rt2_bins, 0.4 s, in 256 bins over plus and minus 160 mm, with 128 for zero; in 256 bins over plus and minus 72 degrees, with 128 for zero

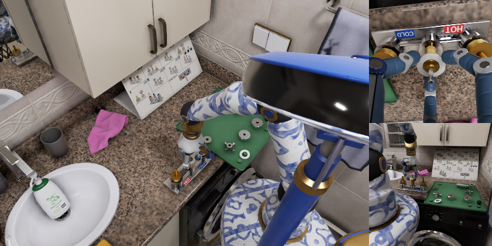R 352 231 89, 0 0 -100, 3 100 0, 35, tips 0 -24 146, 22 13 146, -23 13 147. Base. Camera -260 428 1071, 61 -17 -77, -26 -97 1

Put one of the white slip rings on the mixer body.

0 128 128 111 128 128 128 220 128 128 128 128 128 128 128 128 128 128 128 128
